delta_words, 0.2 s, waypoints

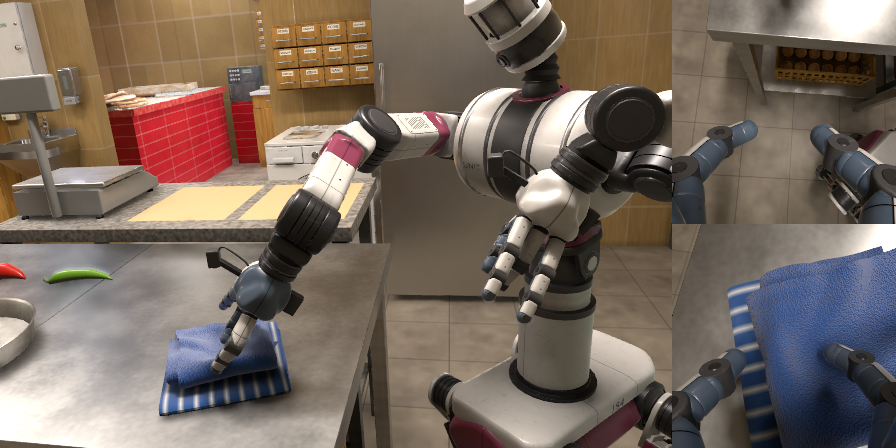R -200 419 697, -61 79 -4, -5 1 100, 59, tips 0 -38 145, 23 101 130, 0 38 147, -23 98 133. L 179 296 630, -56 82 12, 20 0 98, 39, tips 0 29 145, 23 -103 129, 0 -28 147, -23 -102 129. Camera 446, -3 32 95, 100 8 0

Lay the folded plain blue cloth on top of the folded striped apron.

R right 1 up 1 near 4 tipnear 1 tipleft 1 open 2t500498500i500501499m500501500r500504497 L right 0 close 1t500500500i500501500m500500500r500500500
